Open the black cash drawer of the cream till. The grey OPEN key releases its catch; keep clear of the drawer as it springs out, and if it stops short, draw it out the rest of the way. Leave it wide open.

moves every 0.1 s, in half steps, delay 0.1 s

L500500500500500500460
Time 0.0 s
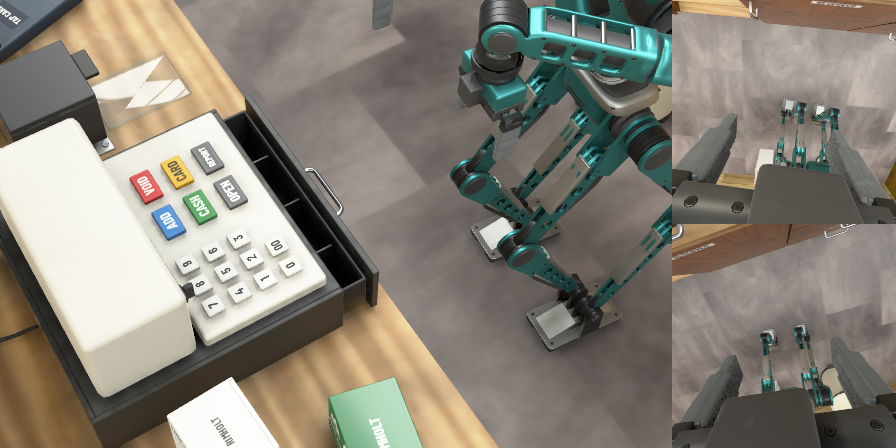C557 R516826565500600500458500591094e543784632 L556821497500600500458500591094e628783492

L492502500500496503460
L480504500503492506460
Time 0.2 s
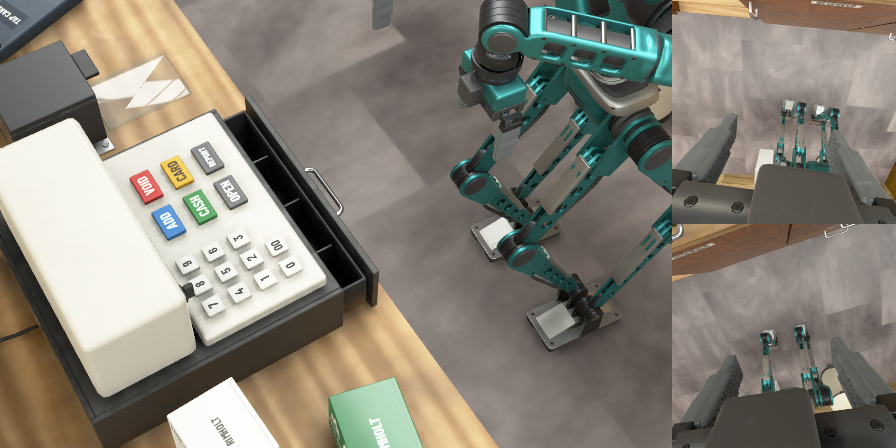C557 R516826565500600500458500591094e543784632 L556821497499600500457500590092e628783492

L456508500506482514460
L429514499510470524460
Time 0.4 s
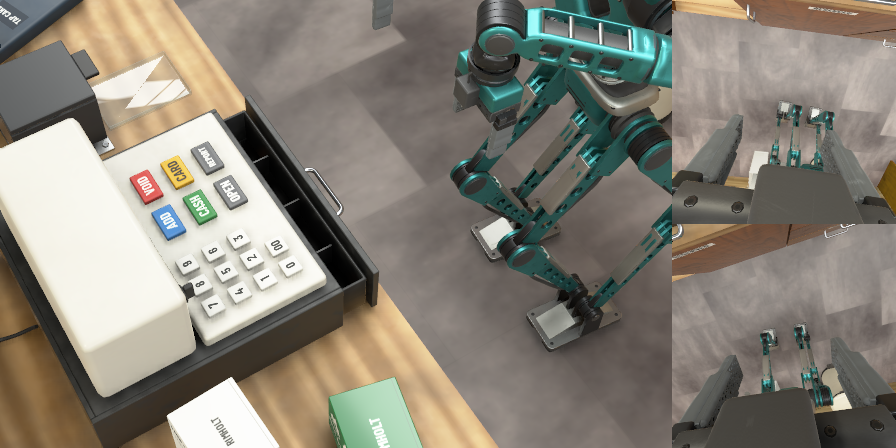C557 R516826565500600500458500591094e543784632 L551822497494600502451495587074e626784492

L407518499512460531460
L391520498515454536460e469512504
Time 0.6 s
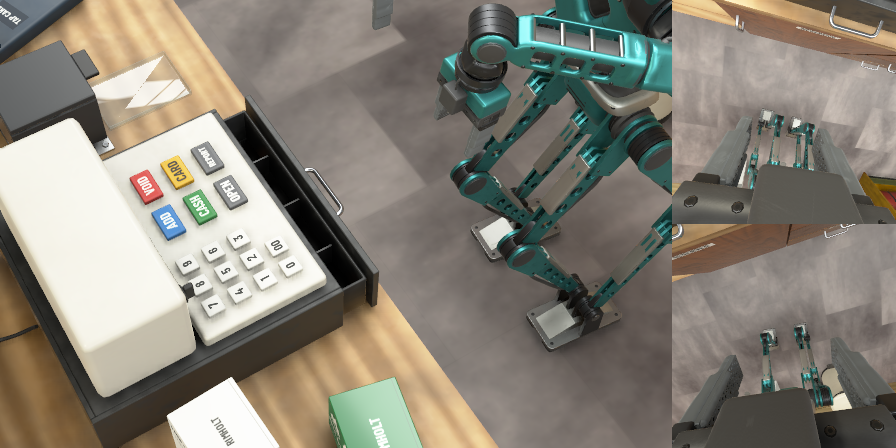C557 R516826565500600500458500591094e543784632 L542824497483598505440486579056e623785492

L383520499515450539460e466512506
L382520496515450539460e466514506
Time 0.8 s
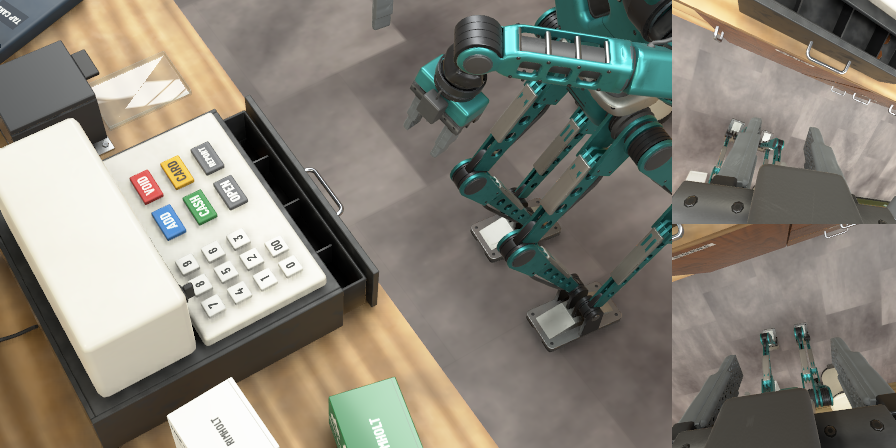C557 R516826565500600500458500591094e543784632 L529826497468595506429472565038e619787493

L381520494517450541462e462514508
L382518493517448541500e459522508
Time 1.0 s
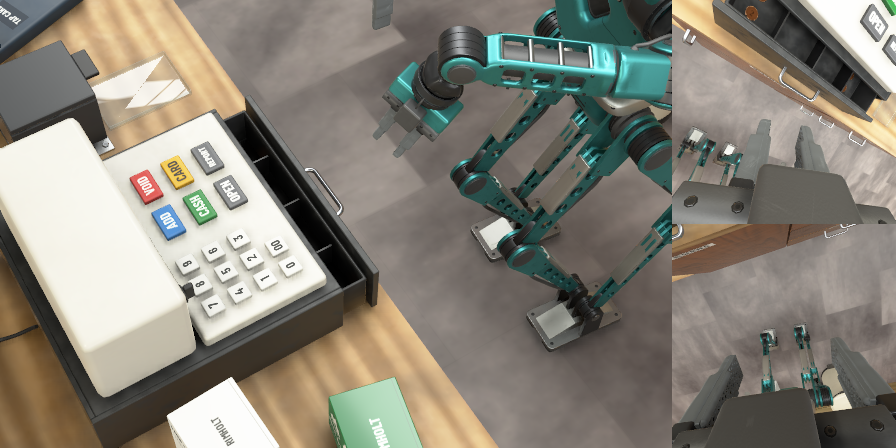C557 R516826565500600500458500591094e543784632 L516829496454589504424458549020e615788494

L382518493515448542500e454528511
L382518493515450542500e445526520
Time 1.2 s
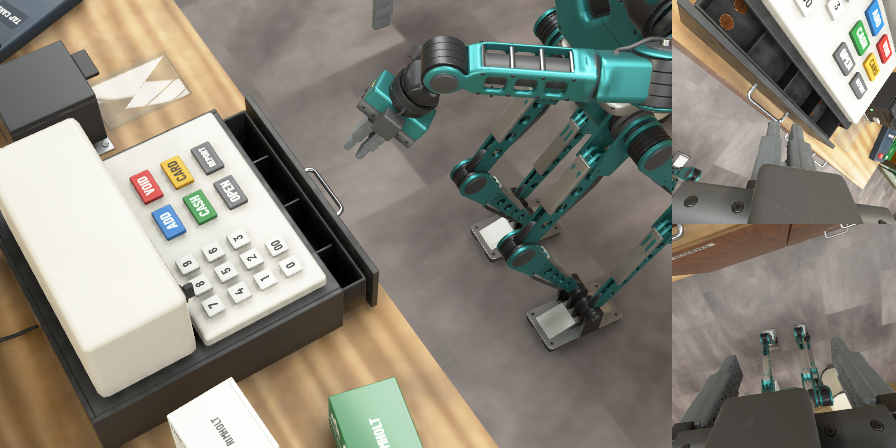C557 R516826565500600500458500591094e543784632 L503831495441581499423444531002e609791495

L384516491517450541500e438528530
L385516490515448539500e430536538
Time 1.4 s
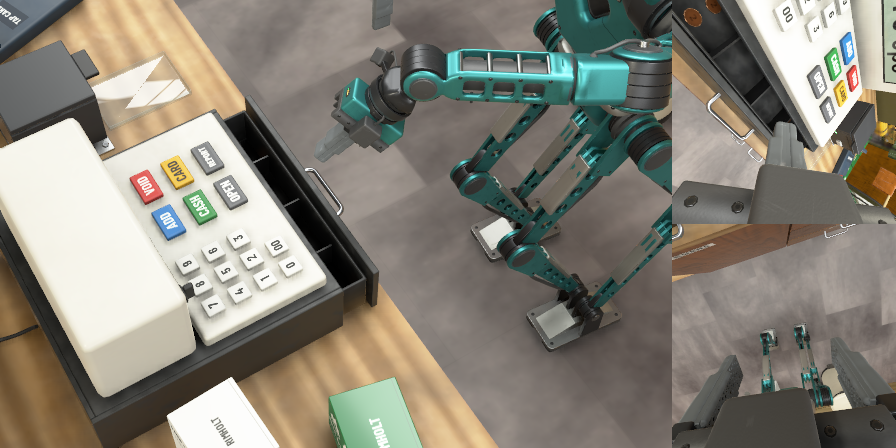C557 R516826565500600500458500591094e543784632 L490833494430571491428432513000e602795499

L394514490514452538500e429544543
L406512491514458535500e432546548
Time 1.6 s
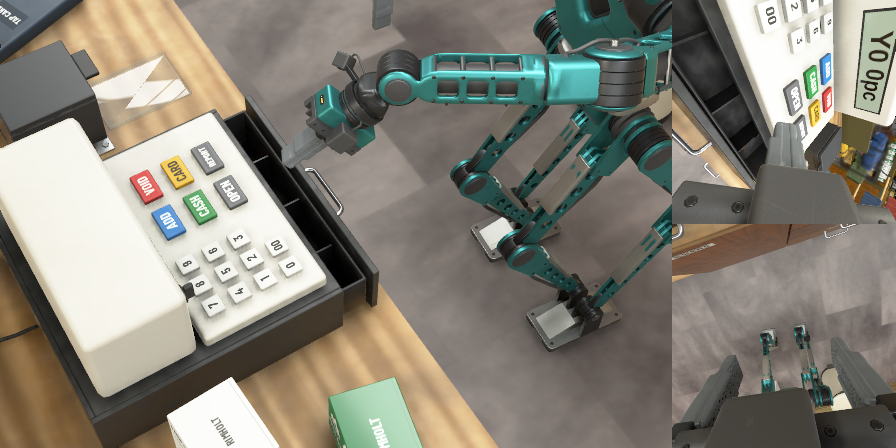C557 R516826565500600500458500591094e543784632 L479834493424562481437422497000e594799503

L429510493509468528500e445540547
L453506497505478518500e463532536
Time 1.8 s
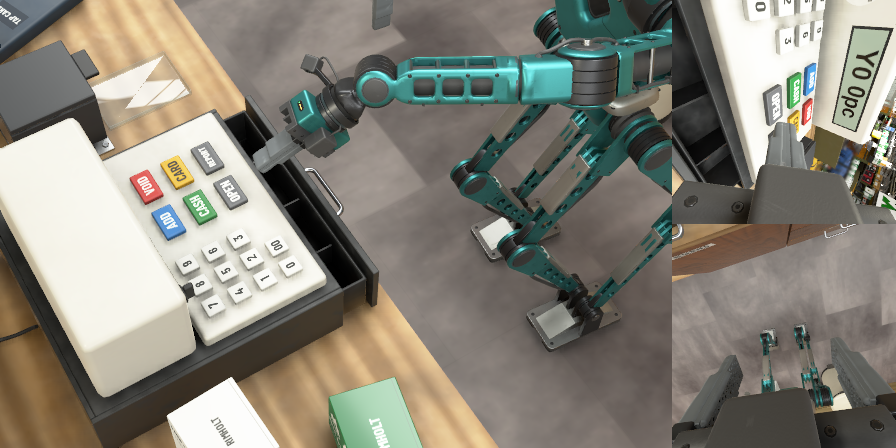C557 R516826565500600500458500591094e543784632 L471836493421555474447416486000e588804509

L477502498502488510500
L490500499
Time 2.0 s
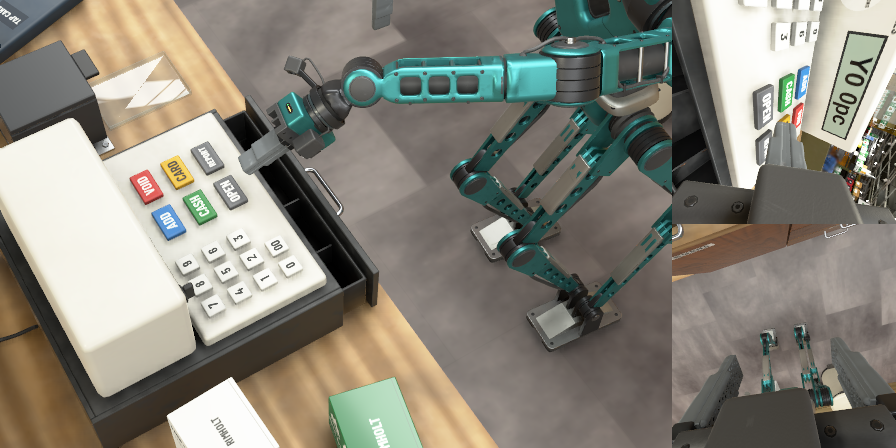C557 R516826565500600500458500591094e543784632 L468836493420552470451415482000e586806511

L499498499
L500500500500500500500
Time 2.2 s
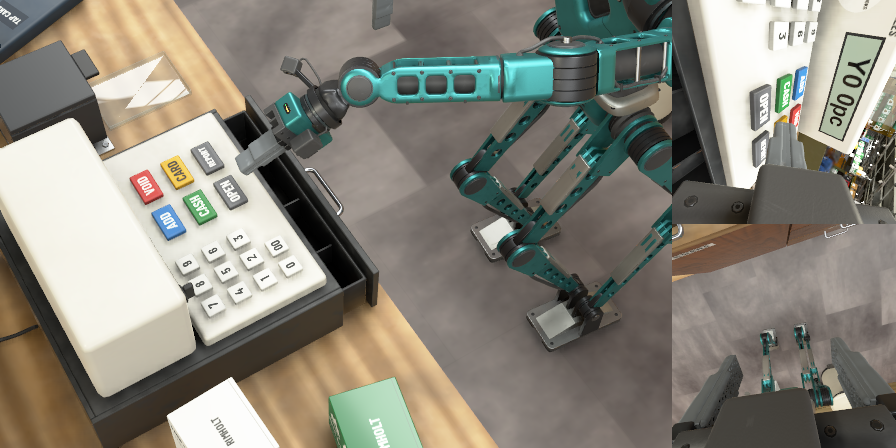C557 R516826565500600500458500591094e543784632 L467836492420552470451414482000e585807511

hold
L496504499
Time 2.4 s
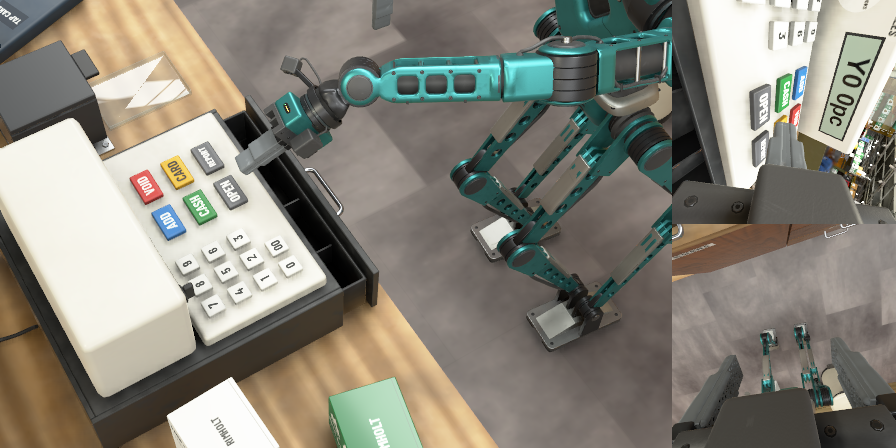C557 R516826565500600500458500591094e543784632 L467836492420552470452414482000e585807511

L489510495
L484520490
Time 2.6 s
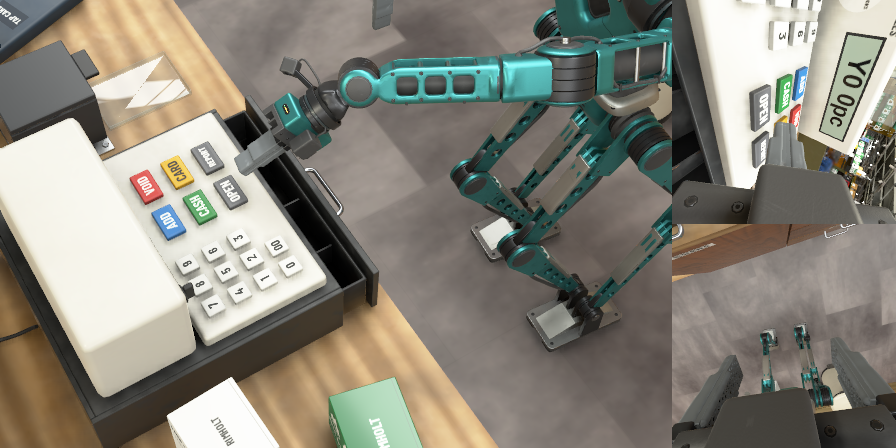C557 R516826565500600500458500591094e543784632 L466837492420552470451414482000e584809512

L481530488
L486534489
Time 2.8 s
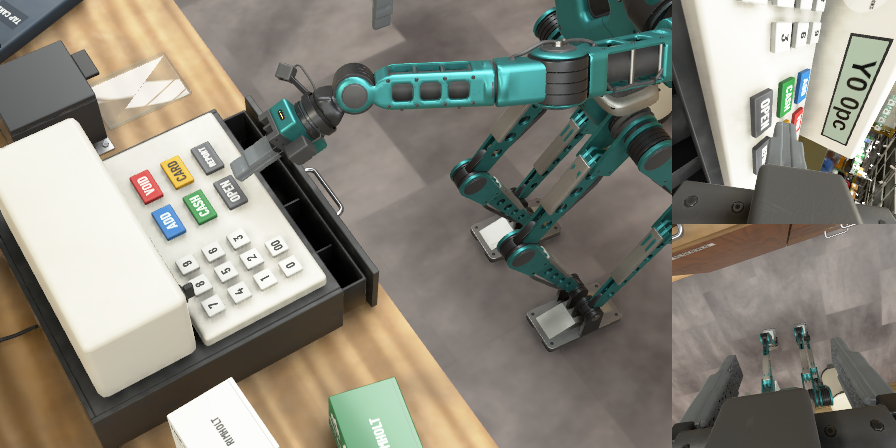C557 R516826565500600500458500591094e543784632 L464840490420552470451414482000e582813514

L491532495
L497524497
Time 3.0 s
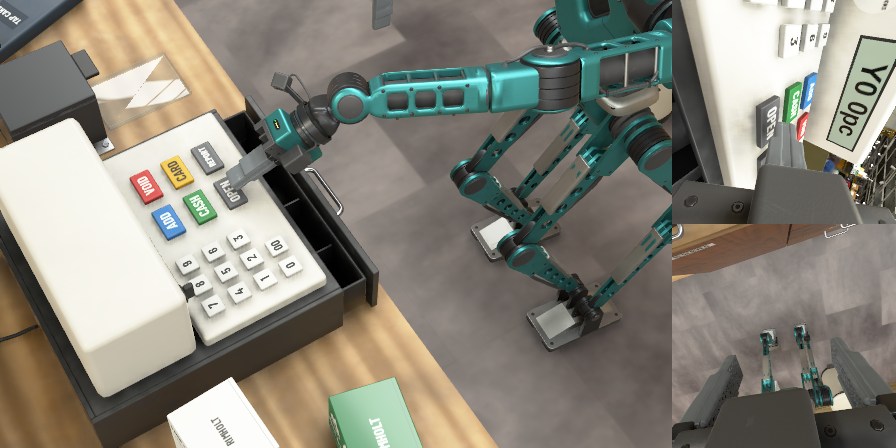C557 R516826565500600500458500591094e543784632 L463844490420552470451414482000e581815515

L500520500
L500514500
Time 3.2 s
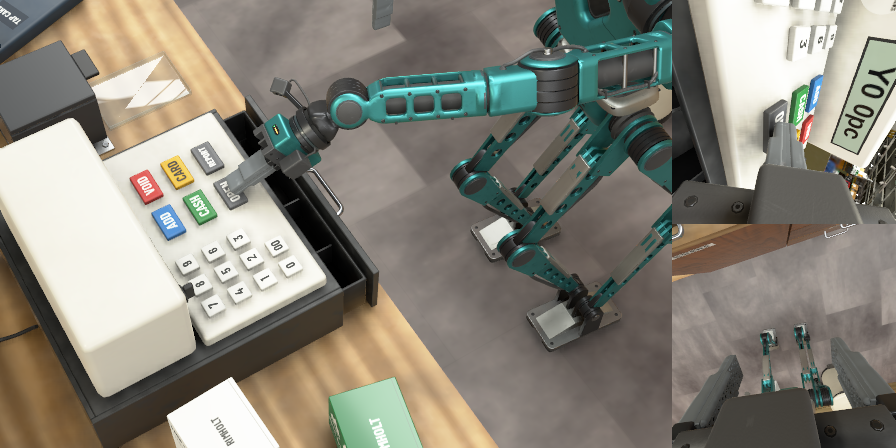C557 R516826565500600500458500591094e543784632 L463845490419551470452414482000e581816514

hold
L500504500
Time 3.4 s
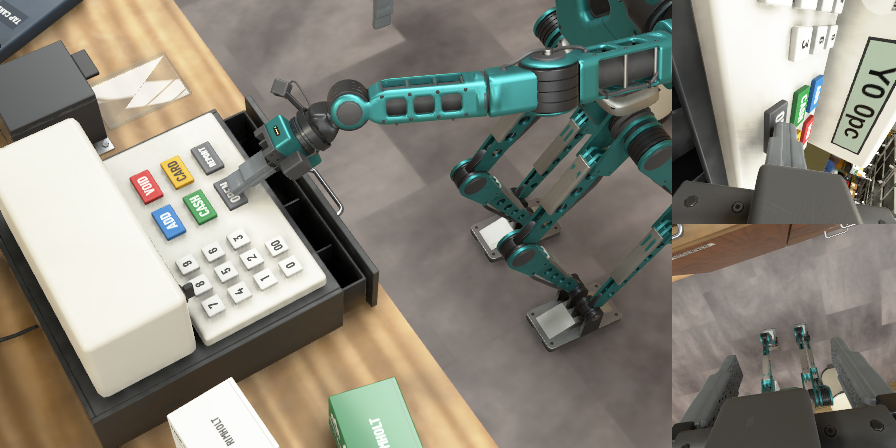C557 R516826565500600500458500591094e543784632 L463846490419551470452414483000e581816514

L500494500501500499500
L507482504
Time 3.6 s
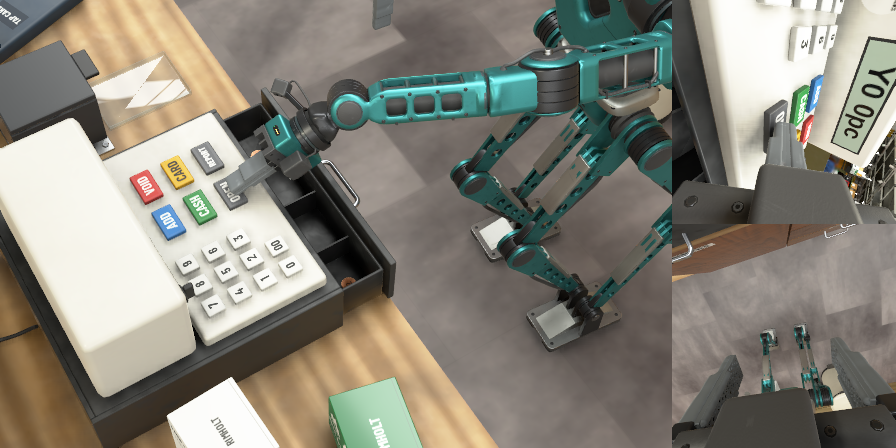C557 R516826565500600500458500591094e543784632 L463845490420551470452414482000e581816514

L516466510
L523462511
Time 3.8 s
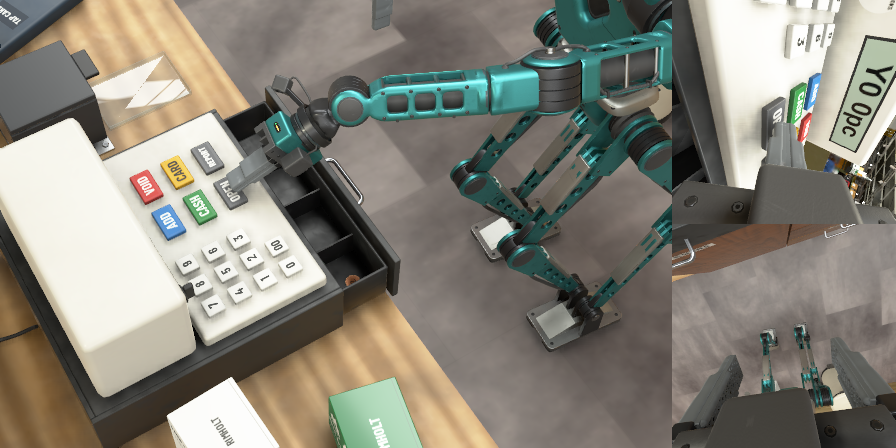C557 R516826565500600500458500591094e543784632 L465842491420551470452414482000e583812513

L520474511
L511490505
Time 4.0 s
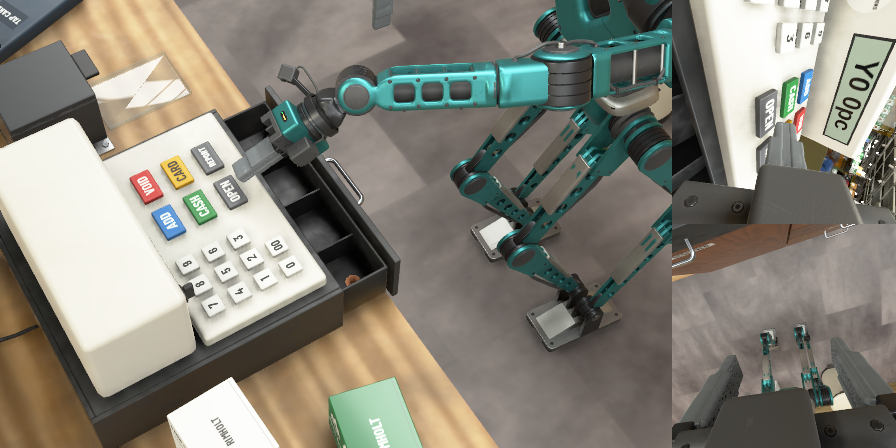C557 R516826565500600500458500591094e543784632 L467838492420551470452414482000e585808511

hold
L500498500
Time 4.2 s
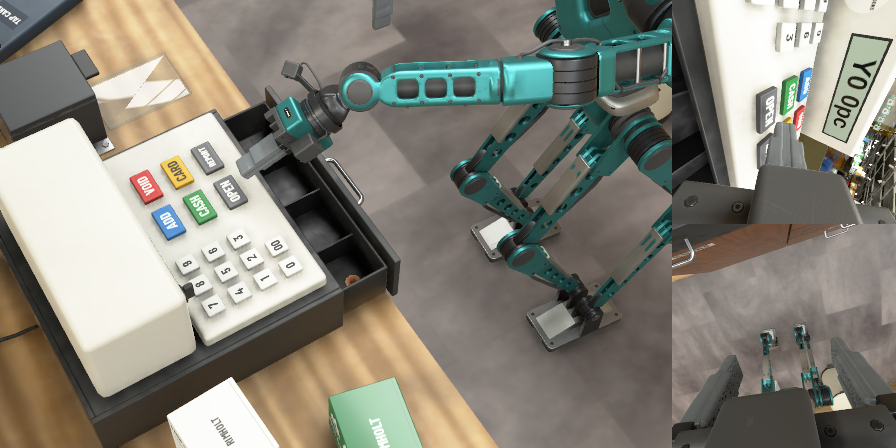C557 R516826565500600500458500591094e543784632 L468838492420552470452414482000e585807511

hold
L500500500500500500524
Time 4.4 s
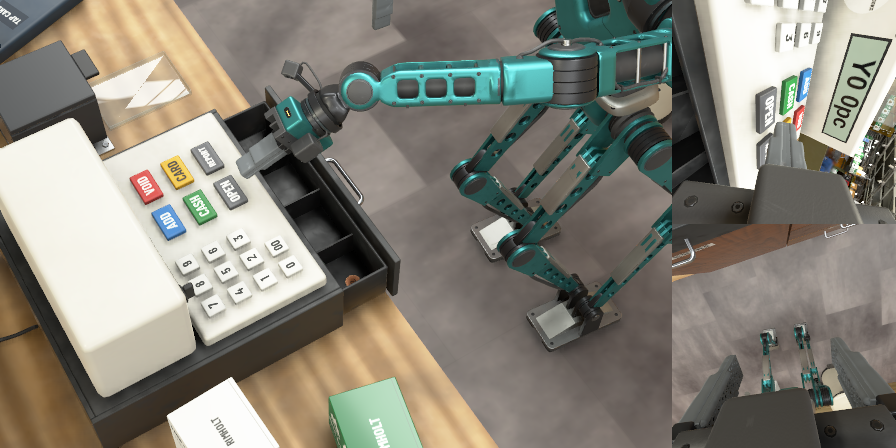C557 R516826565500600500458500591094e543784632 L468838492420552470452414482000e585807511

L509502503501498499500
L520504508501498496500e515488484
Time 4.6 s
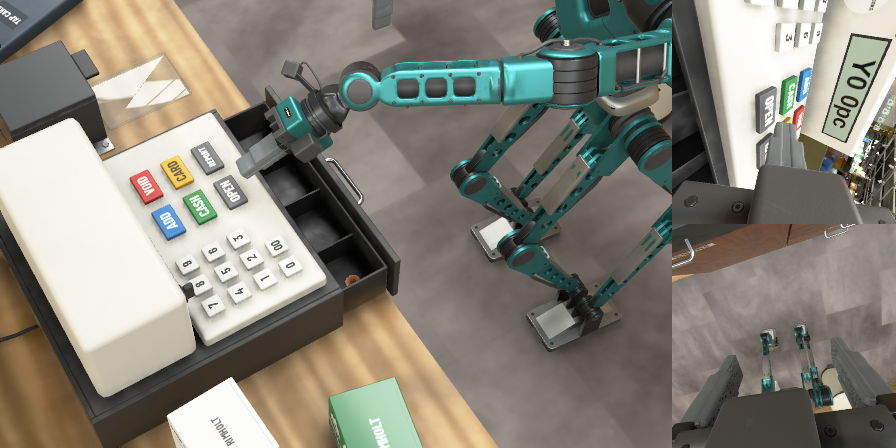C557 R516826565500600500458500591094e543784632 L468838492420552470451415482006e586807510

L541506517504496490500e528476474
L566512527508494486500e540460469
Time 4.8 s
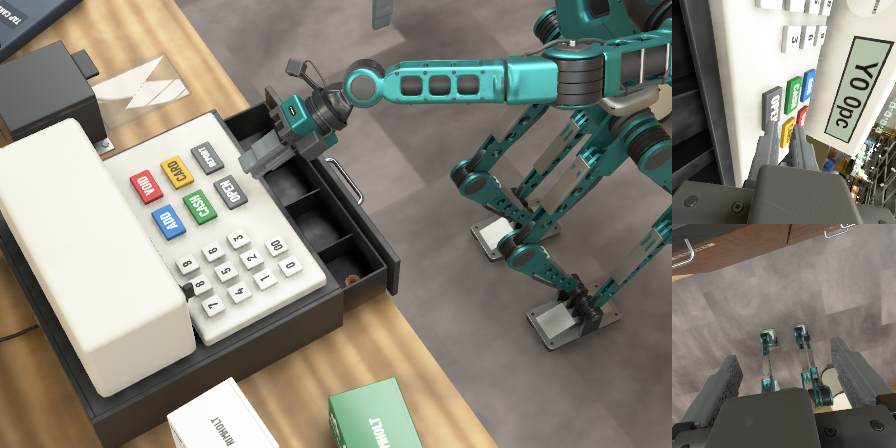C557 R516826565500600500458500591094e543784632 L472839494422555470449417480024e589804507

L586514535511494480500e550450470
L599518539511492477500
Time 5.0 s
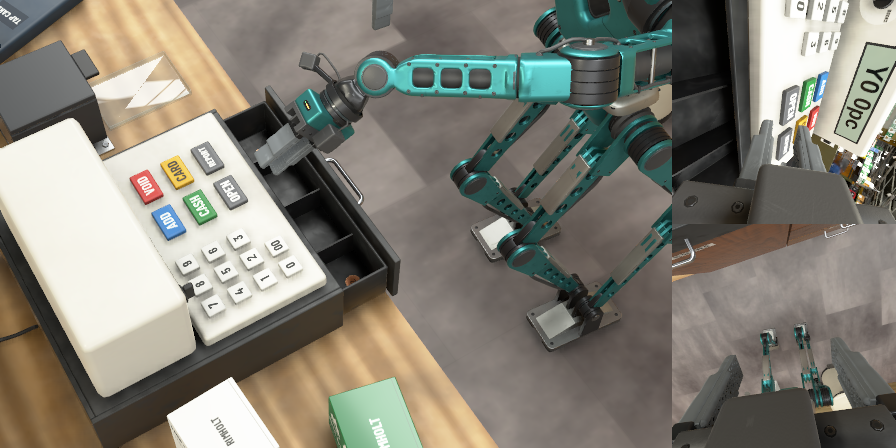C557 R516826565500600500458500591094e543784632 L481840498427561470444421475024e594799504

L601520541512492476500
L601522541512492476500
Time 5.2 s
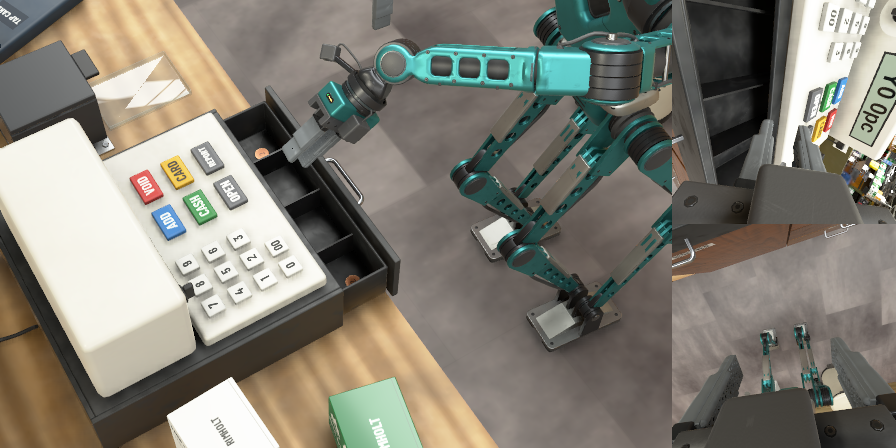C557 R516826565500600500458500591094e543784632 L493842502433568471438427471024e600794501

L596534539512492473500
L589552535513490471500e522486491
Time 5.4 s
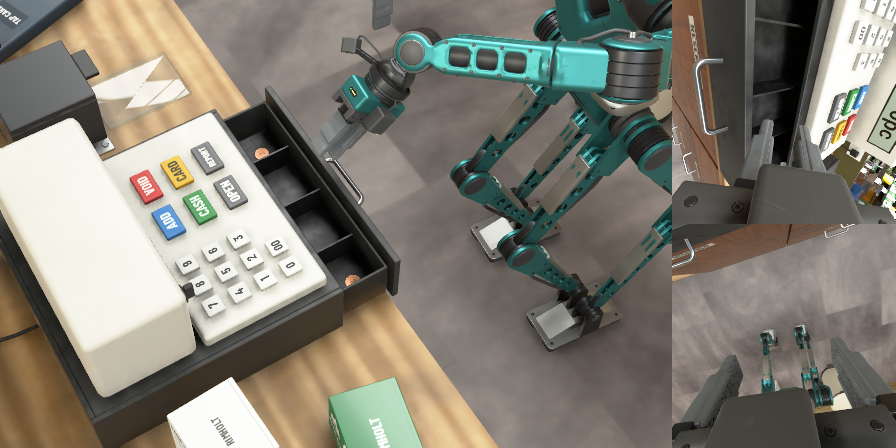C557 R516826565500600500458500591094e543784632 L503846506441575472433434466024e605791499

L560574524513490471500e499504499
L527590509513490471500
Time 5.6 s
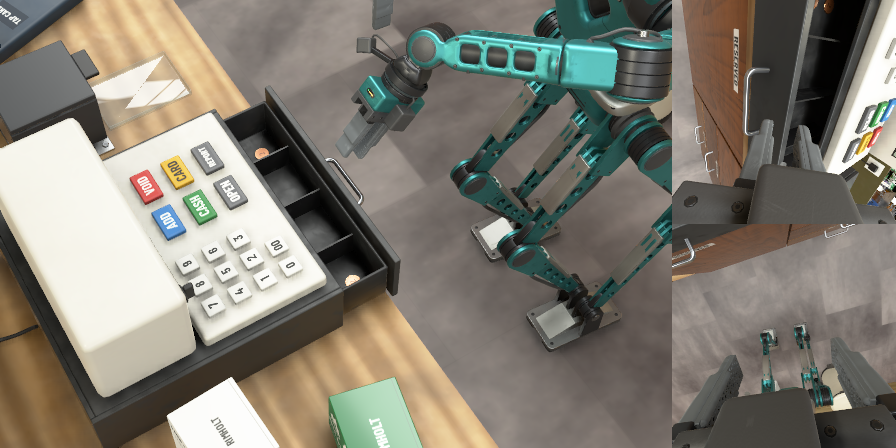C557 R516826565500600500458500591094e543784632 L510853509450582473428443460024e605791499

L501592499511492477500
L487574493e467550494
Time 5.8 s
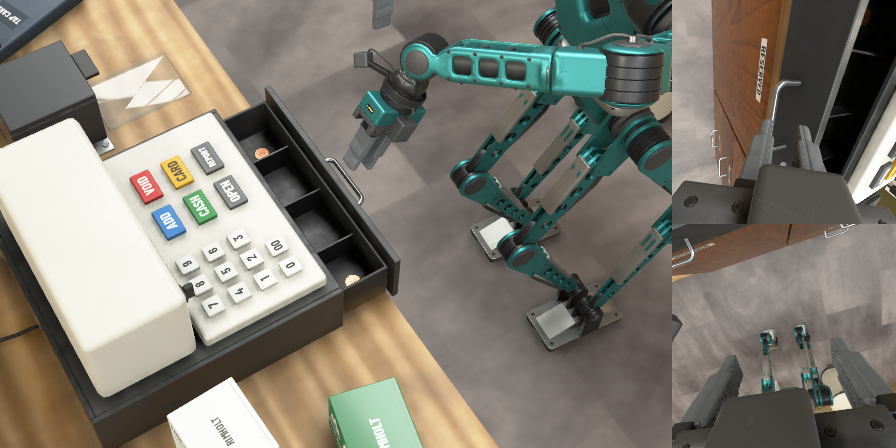C557 R516826565500600500458500591094e543784632 L511863509458588475425452455024e601796499

L484552490e477546489
L487536490501500499476
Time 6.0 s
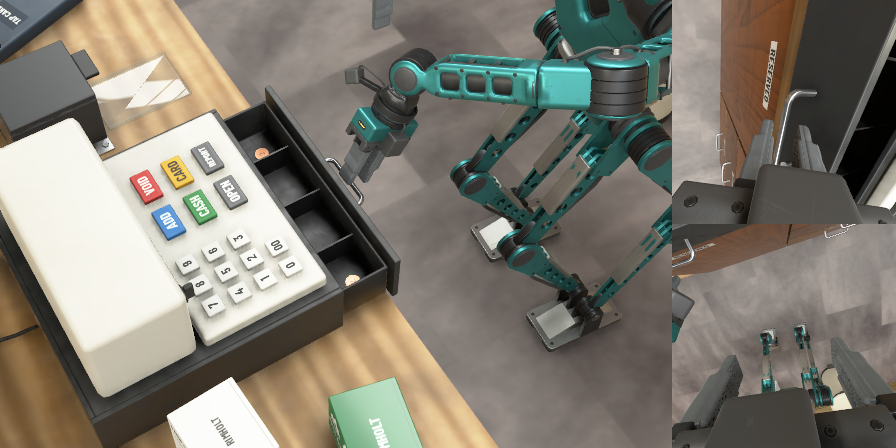C557 R516826565500600500458500591094e543784632 L509869508460588476424453455024e598801498

L490522493
L494510497
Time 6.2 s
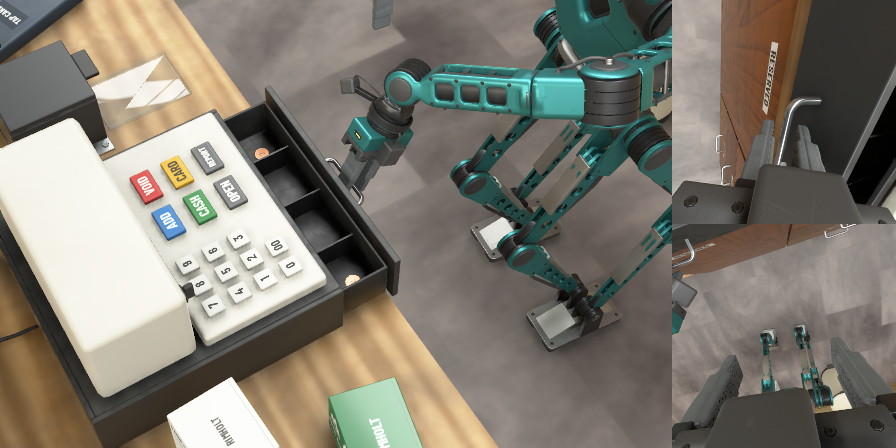C557 R516826565500600500458500591094e543784632 L508872507460589476424454455014e597803498

L499502499
hold
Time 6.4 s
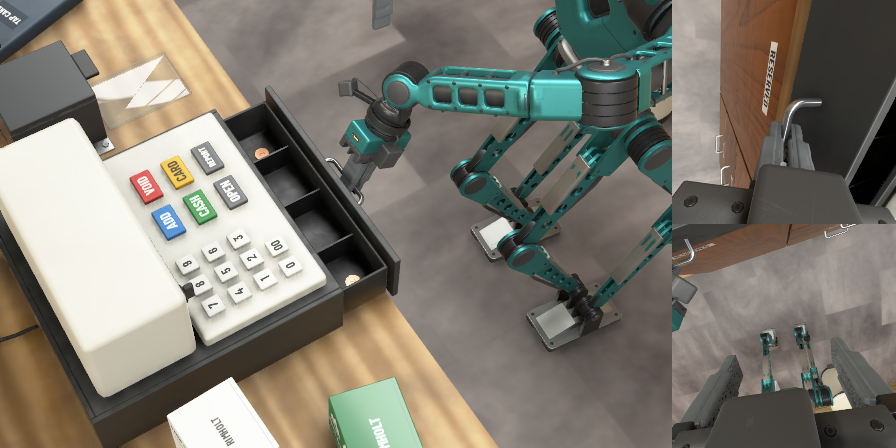C557 R516826565500600500458500591094e543784632 L508872507460588476424453454008e597803498

hold
L507502504
L516502510
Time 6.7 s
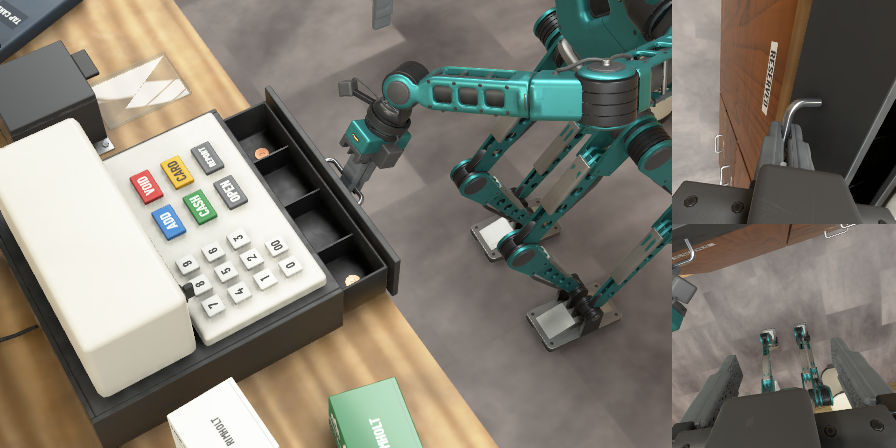C557 R516826565500600500458500591094e543784632 L508872507460588476424453454008e597803498

L532502519
L546502527
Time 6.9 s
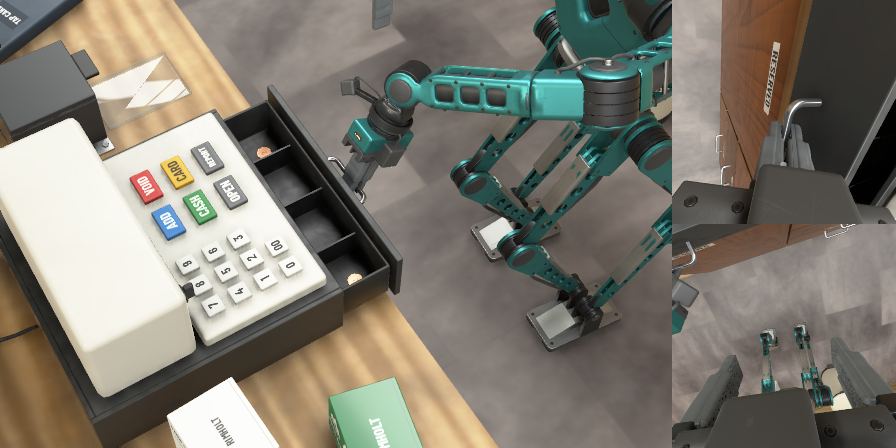C557 R516826565500600500458500591094e543784632 L510872509460588476425453454008e599802497

L560502535
L569502541
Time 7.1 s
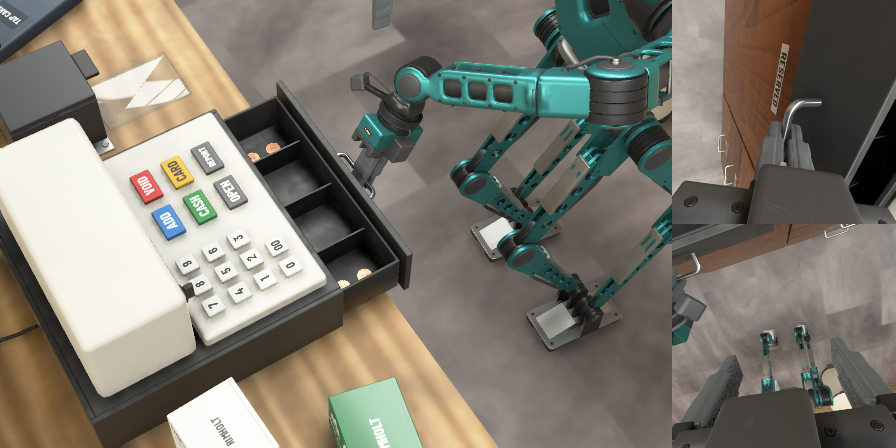C557 R516826565500600500458500591094e543784632 L515872512459588476425453454008e602799496

L572502544e530470495
L573502545
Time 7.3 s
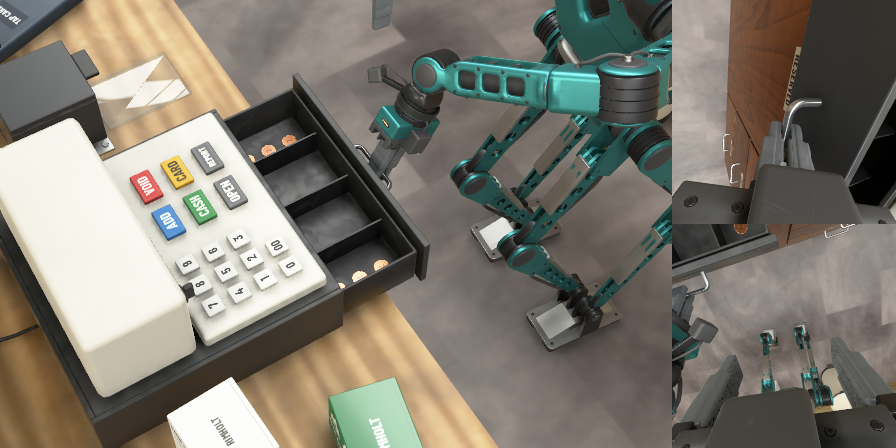C557 R516826565500600500458500591094e543784632 L523872516459588476425452454008e605796495

L573502545500502497500
L570502542
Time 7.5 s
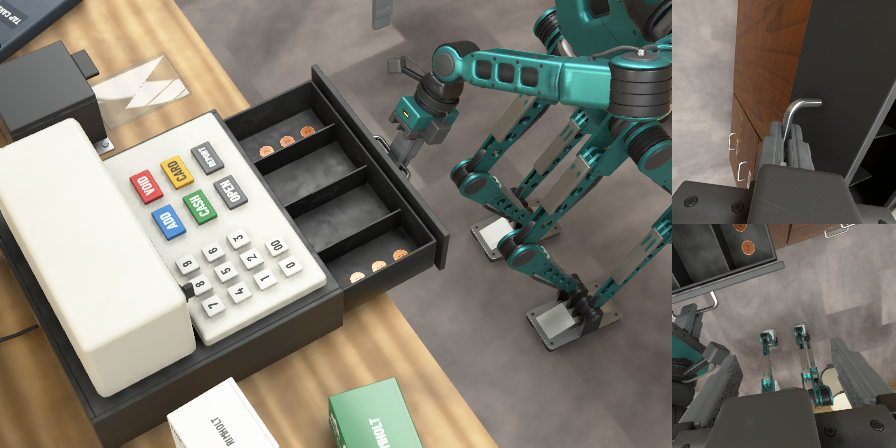C557 R516826565500600500458500591094e543784632 L531872521459588476425452454008e609793495

L562502537
L552502530
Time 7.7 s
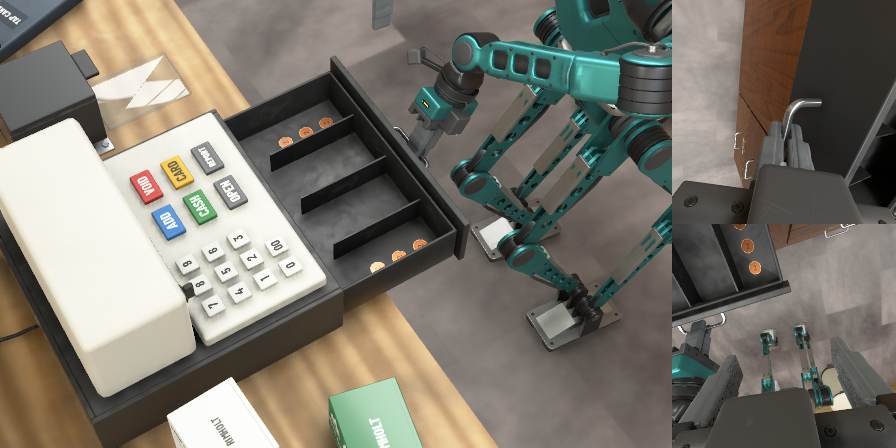C557 R516826565500600500458500591094e543784632 L538872525458588476425452454008e611792494

L537502522
L522502512
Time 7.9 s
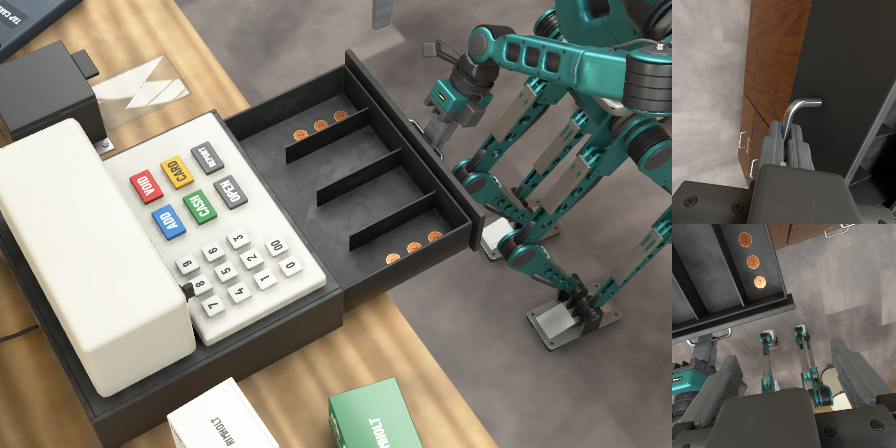C557 R516826565500600500458500591094e543784632 L543872528459588476425452454008e612791494

L509502505
hold
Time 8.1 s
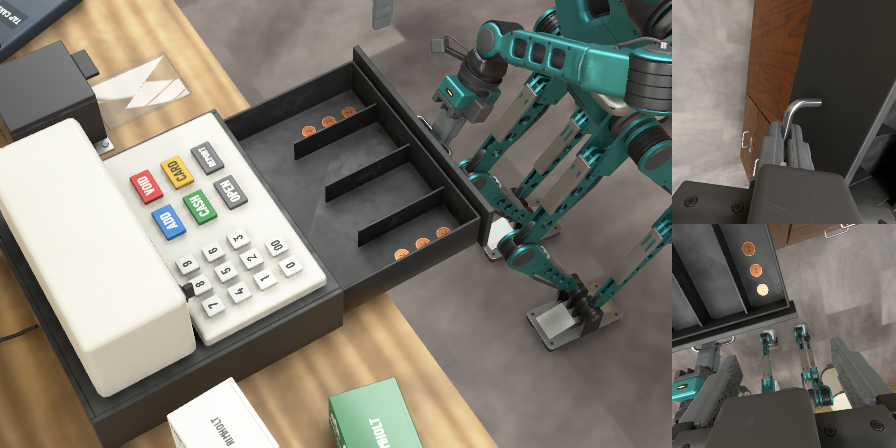C557 R516826565500600500458500591094e543784632 L544872529459588476425452454008e612791494

hold
L503502503500502497516
L501502501
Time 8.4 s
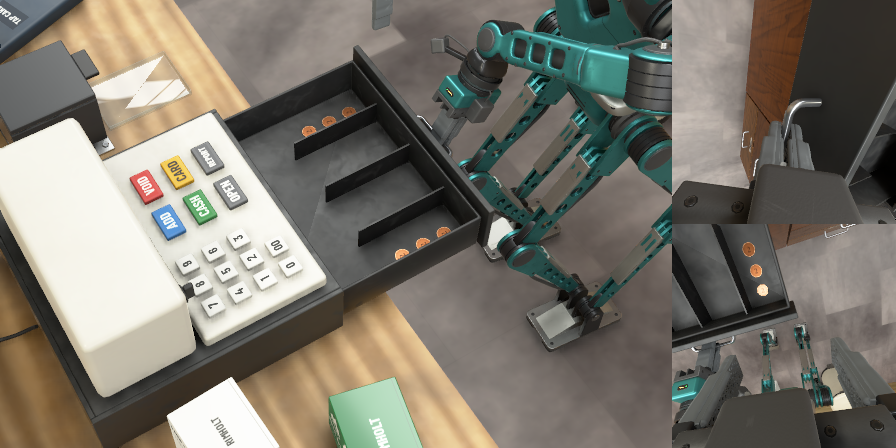C557 R516826565500600500458500591094e543784632 L544872529459588476425452454008e612791494

hold
L500498500
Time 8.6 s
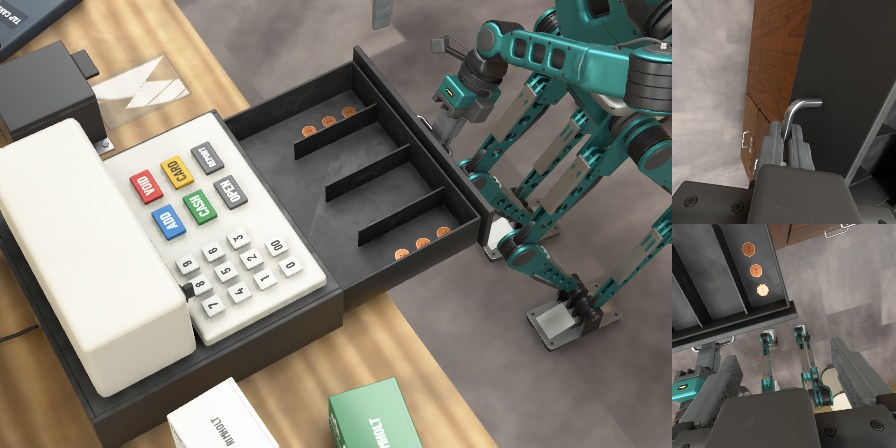C557 R516826565500600500458500591094e543784632 L545872529459588476425453455017e612791494

L503488503e506488506
L509474505
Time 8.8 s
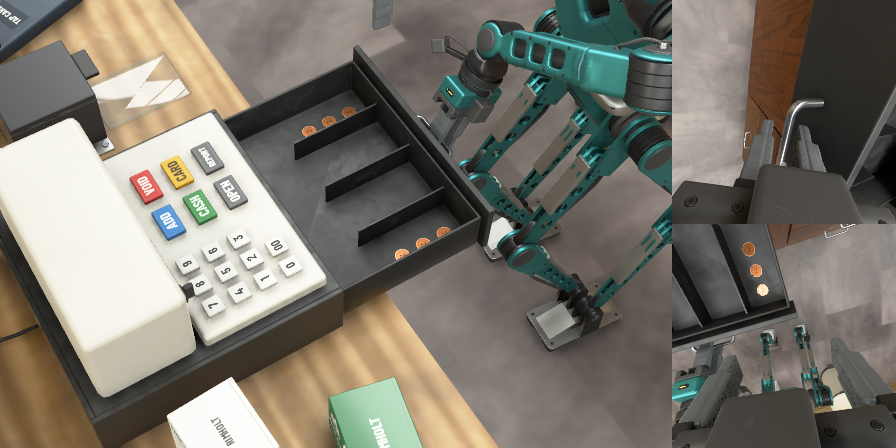C557 R516826565500600500458500591094e543784632 L545872529459588476424453455024e612790495

L520452505
L527430501
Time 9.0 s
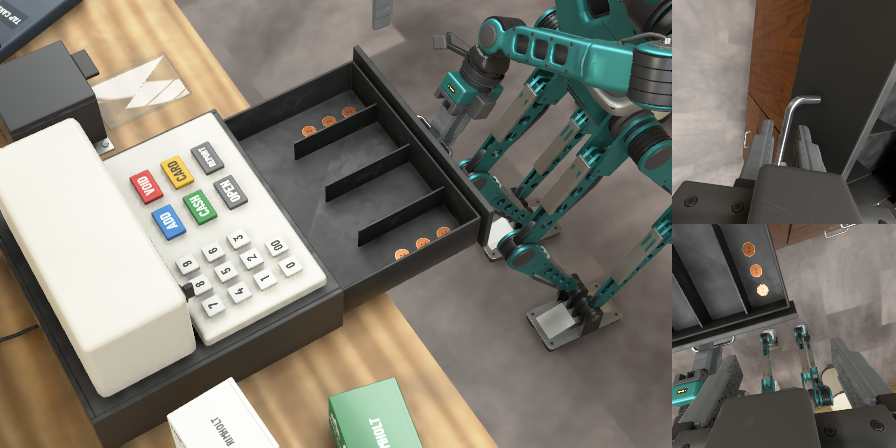C557 R516826565500600500458500591094e543784632 L546868530459588476424453455024e615787494

L528416485
L526412470500500500540
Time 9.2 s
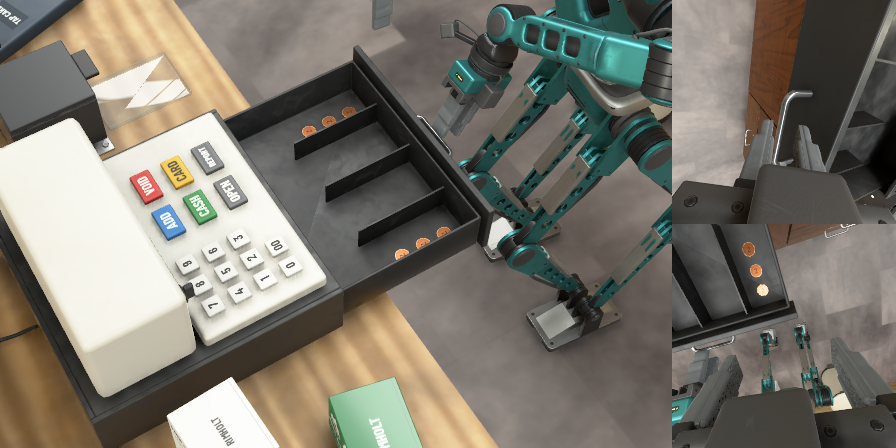C557 R516826565500600500458500591094e543784632 L550860530459588476424453455024e622785493

L523416464500500500540e568488484
L520424467499500499540e556490490
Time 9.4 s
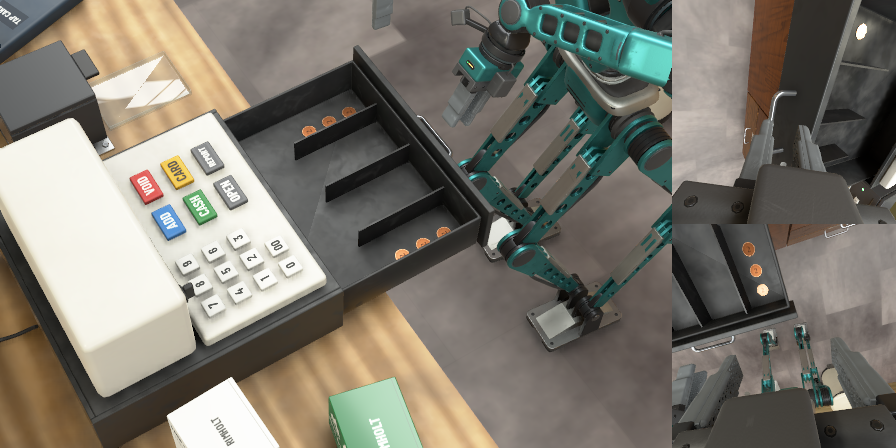C557 R516826565500600500458500591094e543784632 L552850526459588476424453455025e630784491

L515444476499498499540e538496495
L508468483500498500540e521500495
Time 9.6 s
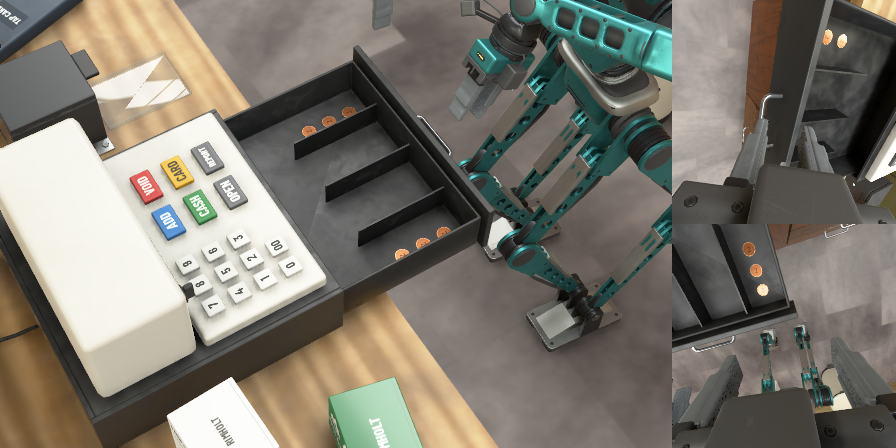C557 R516826565500600500458500591094e543784632 L555842523459588476424453455043e634784490

L503486491500500500540
L501496499500500500537
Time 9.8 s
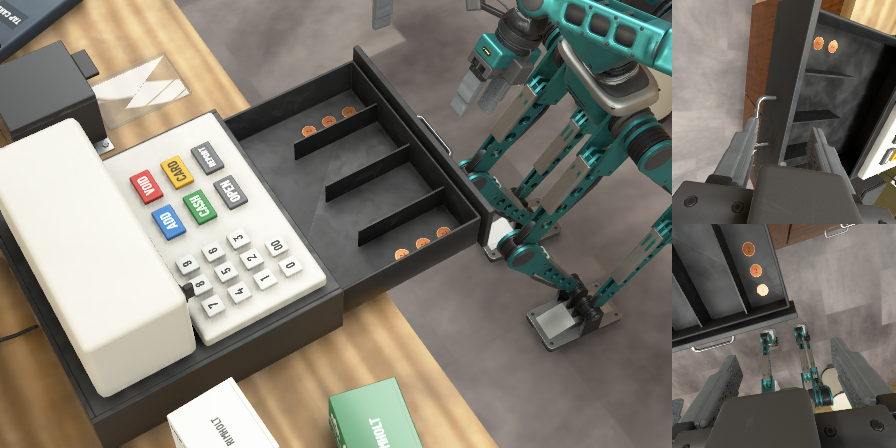C557 R516826565500600500458500591094e543784632 L555839521459588476424453455061e636784490

hold
hold
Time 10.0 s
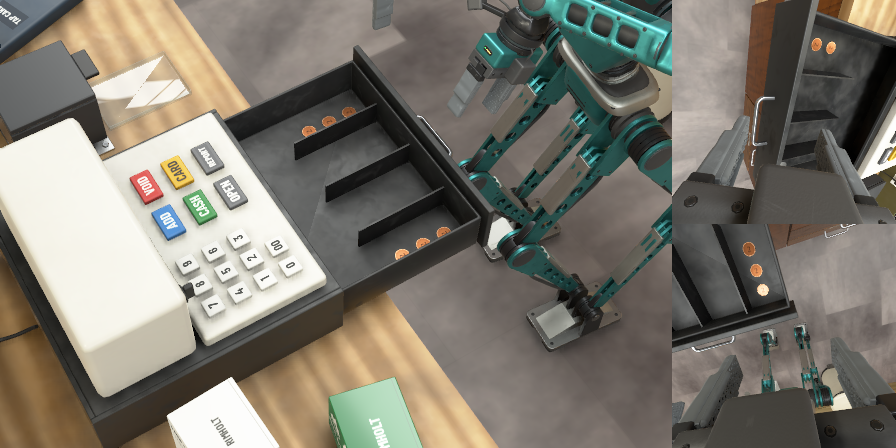C557 R516826565500600500458500591094e543784632 L555839521459588476424453455079e636784490

hold
hold
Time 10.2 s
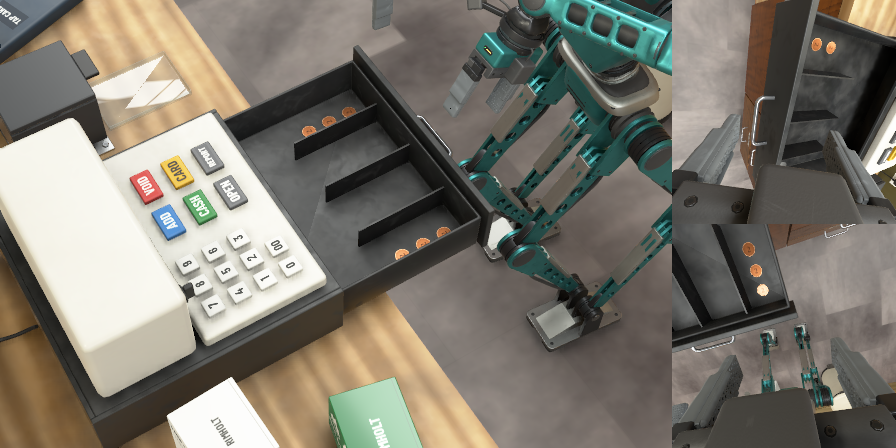C557 R516826565500600500458500591094e543784632 L555839521459588476424453455094e636784490

hold
hold
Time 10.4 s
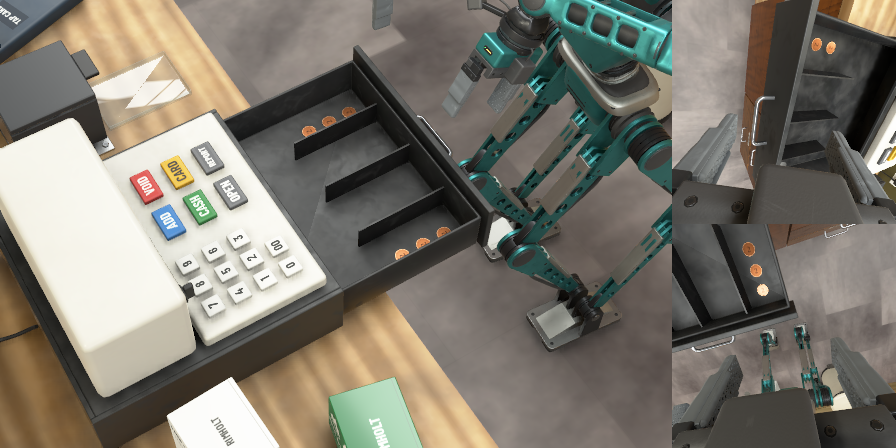C557 R516826565500600500458500591094e543784632 L555839521459588476424453455094e636784490

hold
hold
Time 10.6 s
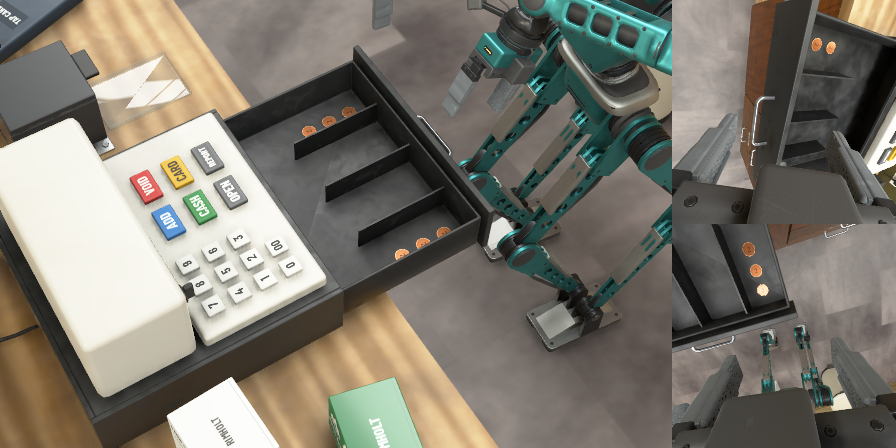C557 R516826565500600500458500591094e543784632 L555839521459588476424453455094e636784490

hold
hold
